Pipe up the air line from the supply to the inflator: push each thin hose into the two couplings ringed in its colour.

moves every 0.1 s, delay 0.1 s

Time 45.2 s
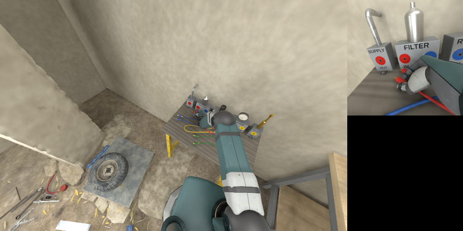C552 R550710418449564557574499567006t517532625i516562626m506543574e555604322

R498505499495497495500t500522492i503479492
R498503500489493490500m500500497
R497502502484488484500m500500497
R497502502482484480500m500500497
R497496501486486485500m500500497
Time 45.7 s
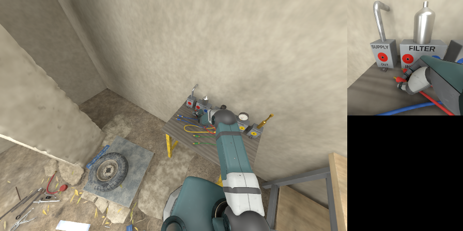C552 R549710419455580540565499576002t517535624i516560625m506544570e555600321

R498488500491493493500
R497479502496505506500t501518494i503482493m500500497
R496474503498517517500t501512496i502487496m500500497
R494476504498523523500t501509497i502490497m500500497
R493479505498524525500t501512496i502488496m500500497
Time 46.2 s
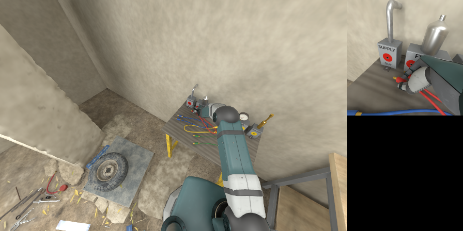C552 R547701419451581533568512572002t516535624i515560625m506544565e554592319

R492484506498525525500t502514496i503485495m500501498
R491490505497525525500t502516495i503483494
R490495506497524524500t503517494i503481493m500501499
R489498507497524524500t503519493i503480492
R489500507497525524500t503517494i502482493
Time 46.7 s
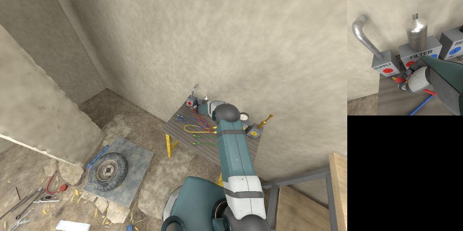C552 R542695423440557556579549536002t515535624i517560626m506545563e551591319

R489501506497525524500t503515495i501484494
R488502507497525524500
R487503507496525523500t504508498i501490497
R487505507496525523500
R487507508496526523500
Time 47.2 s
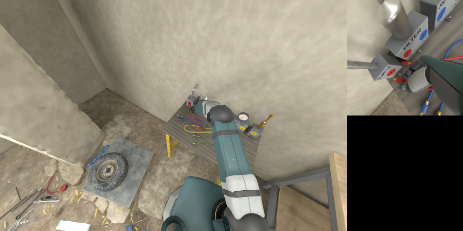C552 R536695428451536579559581500003t516535624i516561626m506545562e546595320

R490512508496523520500
R493516507496517515500
R496512504498510509500
hold
hold
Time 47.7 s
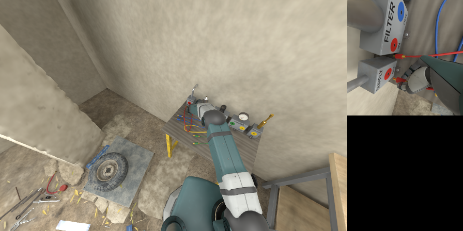C552 R533700432468530590532593481003t517534624i516560626m506545562e543602321

R500500500500500500500
hold
hold
R505498502500501500500
R511496504
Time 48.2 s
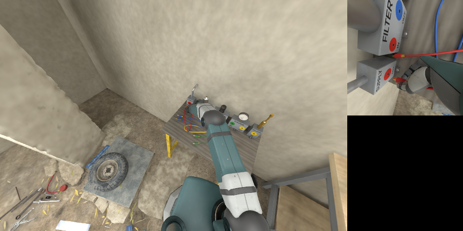C552 R533700432469529590532593481003t517534624i516560626m506545562e544602321

R510496504500501500500
R505498502500501500500
hold
hold
R501500499
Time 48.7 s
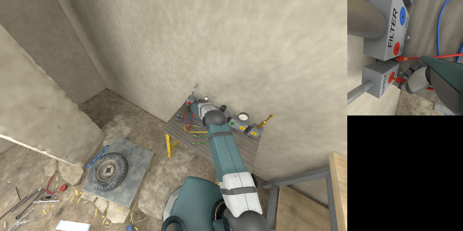C552 R536699433470530591531593480003t517534624i516560626m506545562e545602321

hold
R502499501
R503499503
R502502504
R499505504
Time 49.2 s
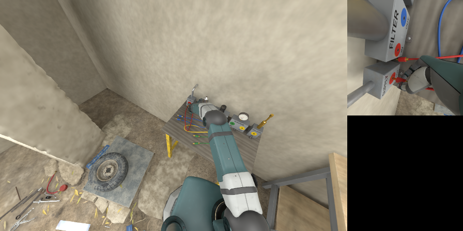C552 R537699434470530591532593480003t517534624i516560626m506545562e545603321

R500501502
R503497500500501500500
R504496501
R501501502
R500502503
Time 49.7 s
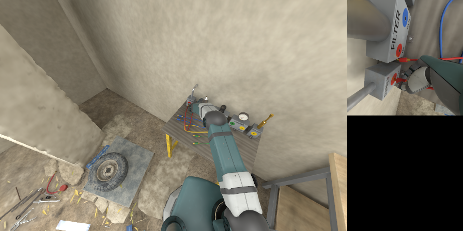C552 R538699435471530591531593480003t517535624i516560626m506545562e546604322

hold
Rt502510497
Rt502512496i501488496
Rt502514495i502486495
Rt503516495i503484494
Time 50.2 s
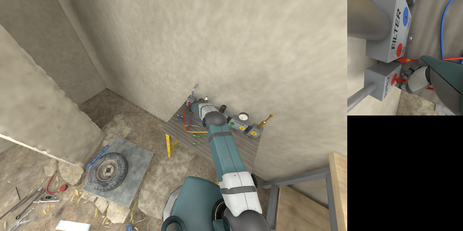C552 R538699435471530591531593480002t517535624i515560626m506545562e546605322

Ri503483494
Rt503517494i503482493
Rt503524490i504475489
R499501502t503527488i505473487
R498502504500500500500
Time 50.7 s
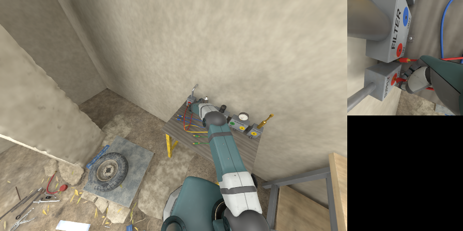C552 R538700435471530591531593480001t517536624i516560625m506545562e546605322

R497503505i505472487
R498502506
R501500506
R504499506
R504498507
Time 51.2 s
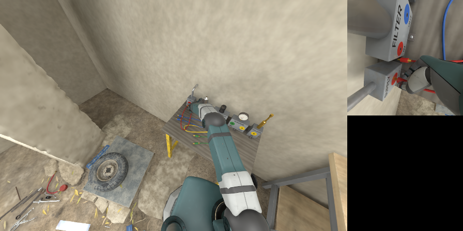C552 R538700437471530591531593480001t516536624i516560625m506545562e546607322

R503498507500501500500
hold
hold
hold
R501500503t506524490i505475489
R501501501t503511496i502488496
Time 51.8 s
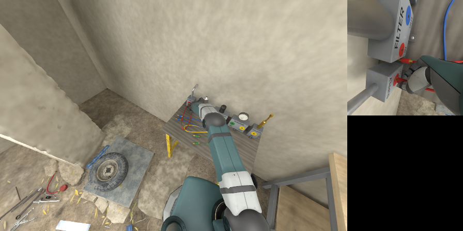C552 R539700437471530591531593479001t516536624i516560625m506545562e546607322

R501501501t500499500i500501500
R500501500t500498500i500503500
R497502496500500500500t500496500i500504500
R494502492t500494500i500505500m500500502
R492502489499499500500t500494500m500499507
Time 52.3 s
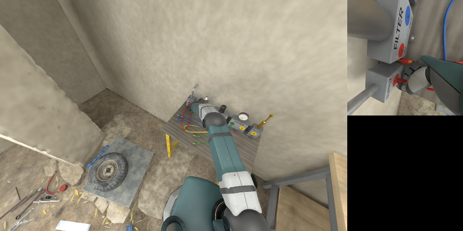C552 R538700435471530591531593480007t516532624i516564625m506545562e545606322

R492502490t500497500i500501500m500499505
R495502493500500501500m500499507
Rm500500505
Rm500500505
hold
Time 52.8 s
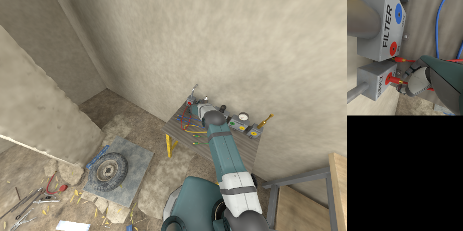C552 R535701432471530591530593479011t515528624i516566626m506544572e544603321

hold
Rm500500501
Rt500504500i500495500
R501499499
Ri500495500
R501499500t499503500i500494500
